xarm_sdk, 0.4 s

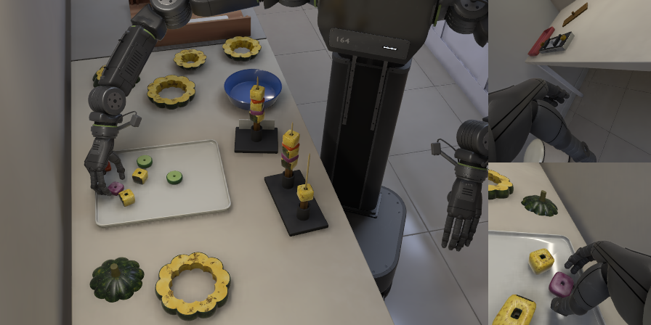R 561 -512 826, 5 29 -96, 98 -19 -1, 47, tips 13 9 104, 20 69 105, 5 69 105, -8 34 55, -18 33 50. L 502 259 887, 0 0 -100, -100 0 0, 81, tips 13 10 103, 18 -89 104, 3 -90 105, -11 -90 102, -24 -88 86. Base. Camera 1397 91 1850, -68 -22 -70, -31 95 0
right.set_servo_cartesian([560.6, -512.3, 826.1, -179.6, -17.1, 78.7])
right.set_gripper_position(495)
right.move_thumb(12.6, 9.2, 104.3)
right.move_index(20.0, 68.6, 105.3)
right.move_middle(5.4, 68.9, 105.2)
right.move_ring(-8.0, 34.3, 55.2)
right.move_little(-18.0, 33.1, 49.8)
left.set_servo_cartesian([502.3, 259.3, 886.5, 179.8, 0.0, -89.9])
left.set_gripper_position(850)
left.move_thumb(12.7, 10.4, 103.3)
left.move_index(17.7, -89.0, 104.3)
left.move_middle(3.4, -89.5, 105.2)
left.move_ring(-10.5, -90.1, 102.1)
left.move_little(-23.6, -87.9, 85.7)
base.move(0.0, 0.0, 0.0)

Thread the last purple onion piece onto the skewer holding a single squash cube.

right.set_servo_cartesian([561.0, -510.8, 818.1, -179.7, -17.1, 78.7])
right.set_gripper_position(470)
right.move_thumb(12.6, 12.2, 104.3)
right.move_index(20.0, 65.7, 105.3)
right.move_middle(5.4, 66.4, 105.1)
right.move_ring(-8.0, 34.3, 55.4)
right.move_little(-17.4, 32.9, 49.4)
left.set_servo_cartesian([502.1, 259.2, 886.4, 179.8, 0.0, -89.9])
base.move(0.0, 0.1, 0.0)
